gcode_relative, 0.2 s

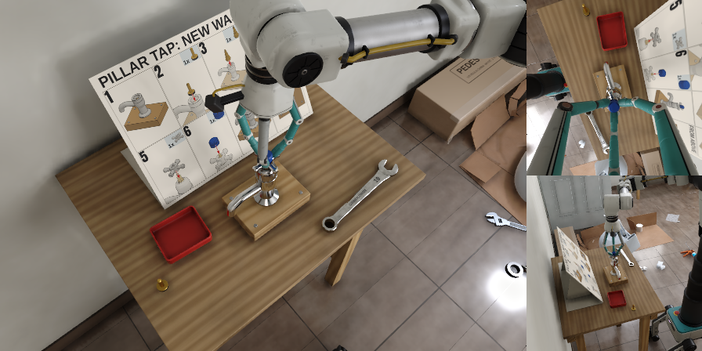R 523 -84 1016, 0 0 -100, 73 -68 0, 16, tips 0 -15 199, 12 8 199, -12 7 199. Base. Camera 177 175 1633, 43 -31 -85, -59 -81 0

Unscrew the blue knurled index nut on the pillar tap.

G91 G1 X-0.1 Y-0.5 Z0.2 A0.0 B-0.1 C23.0 S1.7
M100 (index) -0.3 -0.1 -1.2
